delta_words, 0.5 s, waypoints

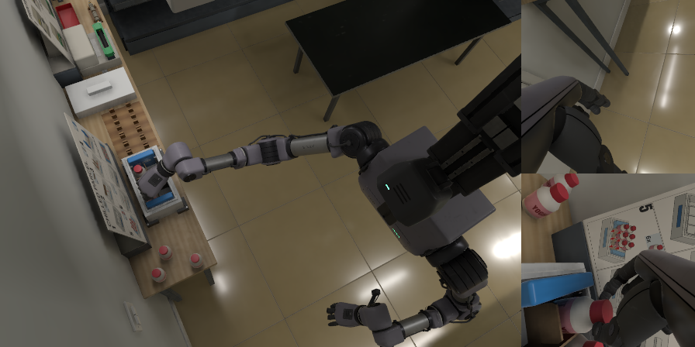R -314 1365 468, -49 86 15, -45 -10 -89, 14, tips 15 26 124, 22 65 125, 5 45 62, -12 42 56, -28 40 51. L 428 1497 56, 32 94 -10, 92 -33 -20, 96, tips 15 12 123, 26 -105 124, 5 -106 125, -16 -106 122, -40 -102 103. Base. Camera 2369, 7 93 37, 100 -7 0

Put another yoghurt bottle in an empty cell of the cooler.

R down 25 tipaway 0 close 14t501510498i499490497m500500500r500500500l500500500 L right 0t500500500i500500500m500500500
